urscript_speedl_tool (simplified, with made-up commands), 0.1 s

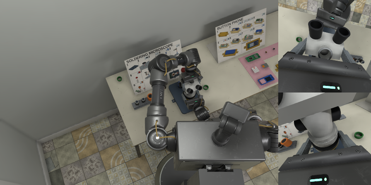R 256 1582 739, -26 38 89, 96 2 27, 87. L 255 1476 746, 12 94 -31, -93 0 -36, 98. Base. Camera 1704, -5 90 43, 100 6 0

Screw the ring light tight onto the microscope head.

right: speedl(in_tool([0.007, 0.002, 0.004, 1.05, 0.03, -0.46]), a=5)
right: rq_move(63)
left: speedl(in_tool([0.000, 0.000, 0.000, 0.00, 0.00, 0.00]), a=5)
left: rq_move(59)
set_base([0.000, 0.000, 0.00])
